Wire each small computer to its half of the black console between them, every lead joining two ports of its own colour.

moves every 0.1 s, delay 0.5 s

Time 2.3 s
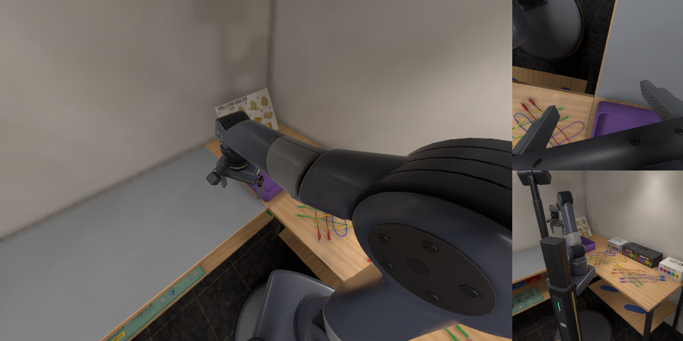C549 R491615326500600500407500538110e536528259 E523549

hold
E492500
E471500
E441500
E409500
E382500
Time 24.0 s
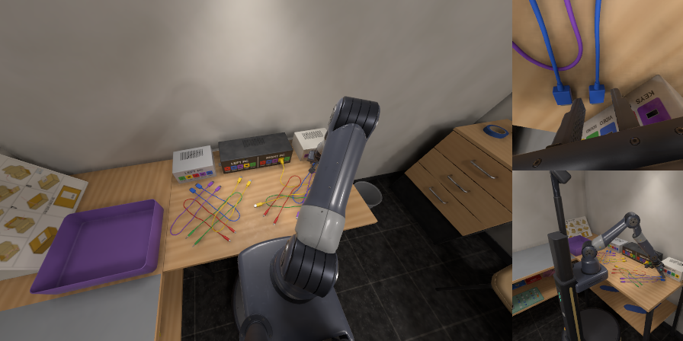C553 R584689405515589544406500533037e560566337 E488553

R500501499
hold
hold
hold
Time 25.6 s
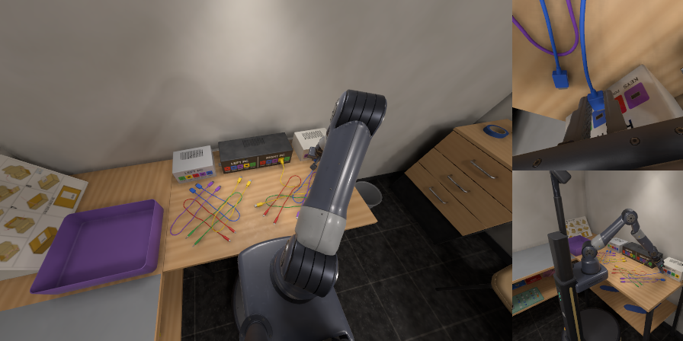C553 R581678404512589545403500526019e557557331 E488553

R449499487500488500500
R449499487500488500500
R448500488500488500500
R451501489500489500500
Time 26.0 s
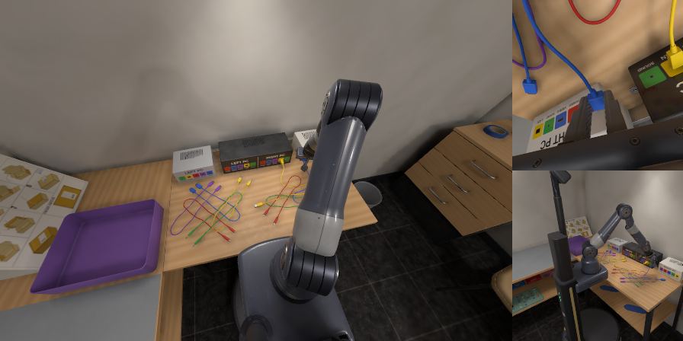C553 R560673399504588546400500508019e547550327 E488553

R461505494500492501500
R474509500500496501500
R486511504
R495509505500499500500
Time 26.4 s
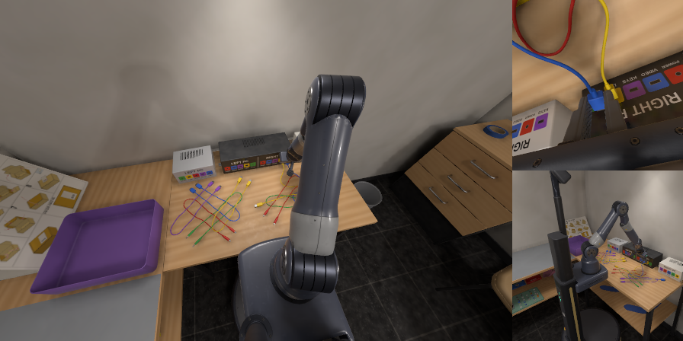C553 R537673393496589546400500491019e537547326 E488553

R500505503
hold
hold
hold
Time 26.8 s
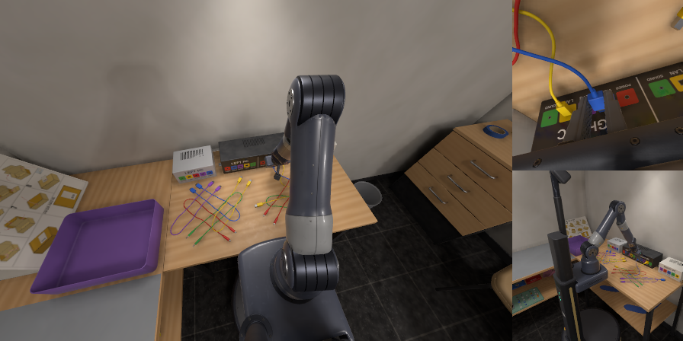C553 R520676390490589545402500479019e529548327 E488553

hold
R500499500
R501499500
hold
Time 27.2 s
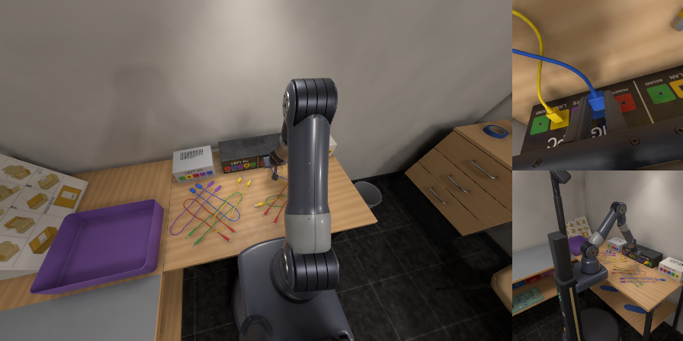C553 R519679392490589545402500478019e528550329 E488553

hold
hold
R500500500
R500502501
R500503502
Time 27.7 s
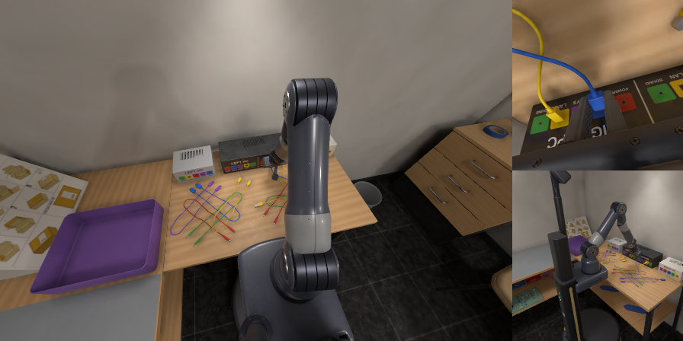C553 R519679392490589545402500478019e528550329 E488553

R501503502
R501503502
R500503502
R500502503
R500501503
R500500503
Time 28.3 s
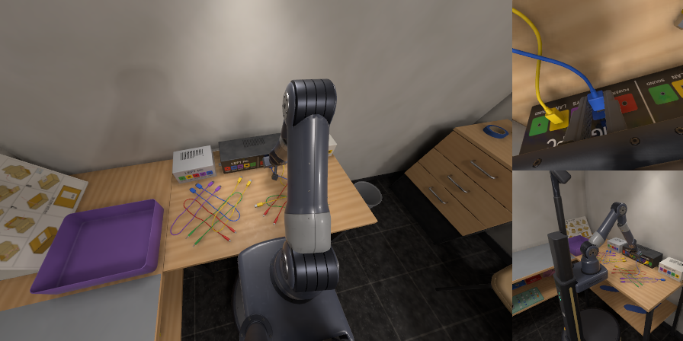C553 R519680393490589545402500478019e528551330 E488553

R499499504
R499499504
R499500504
R499500505
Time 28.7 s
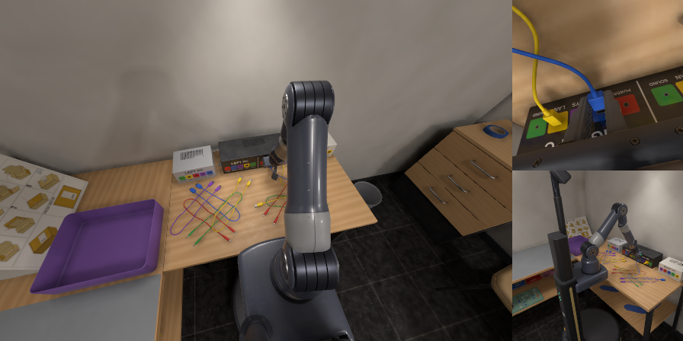C553 R519681394490589545402500478019e528553332 E488553

R499500507
R499500508
R499500509
R498500510
